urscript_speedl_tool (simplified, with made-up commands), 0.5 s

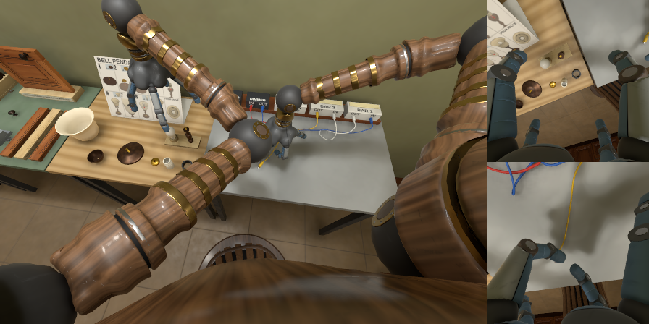R 131 711 446, -3 100 -1, 40 0 -91, 19, tips 0 -19 163, 146 0 157, -1 20 163, -145 0 159. L -277 513 514, 0 100 0, 98 0 18, 195, tips 0 110 179, 110 0 179, 0 -110 179, -110 0 179. Base. Camera 800, 0 88 47, 100 0 0

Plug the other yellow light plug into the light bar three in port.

right: speedl(in_tool([-0.141, 0.025, 0.065, -0.02, 0.05, -0.84]), a=5)
right: rq_move(230)
right: set_thumb([0.000, 0.000, 0.000])
right: set_index([0.000, 0.000, 0.000])
right: set_middle([0.000, 0.000, 0.000])
right: set_ring([0.000, 0.000, 0.000])
left: speedl(in_tool([0.000, -0.001, 0.000, 0.00, 0.00, 0.00]), a=5)
left: rq_move(0)
left: set_thumb([0.000, 0.000, 0.000])
left: set_index([0.000, 0.000, 0.000])
left: set_middle([0.000, 0.000, 0.000])
left: set_ring([0.000, 0.000, 0.000])
set_base([0.000, 0.000, 0.000])
